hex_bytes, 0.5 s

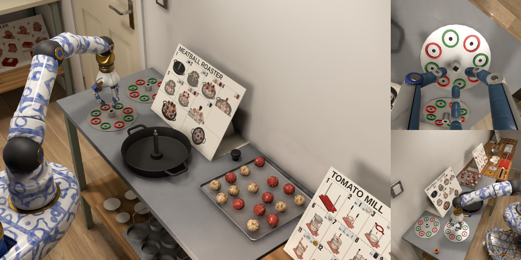R -343 1159 1699, -1 100 -1, -59 0 81, 41, tips 0 -29 147, 25 14 147, -25 14 147. Base. Camera 1235, 0 61 79, 100 0 0

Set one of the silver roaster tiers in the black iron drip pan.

800801A11800800800BE08008267FF7CD7E47FA8327E07FB800800800
